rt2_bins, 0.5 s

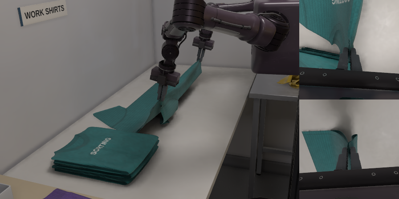R 451 -465 175, 23 -2 -97, -97 5 -23, 6. L 483 155 175, 23 -1 -97, -97 5 -23, 5. Base. Camera 57 1403 687, 33 -87 -37, -94 -34 -6

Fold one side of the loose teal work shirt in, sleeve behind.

0 102 129 100 126 115 128 240 102 129 100 127 115 128 255 128 128 128
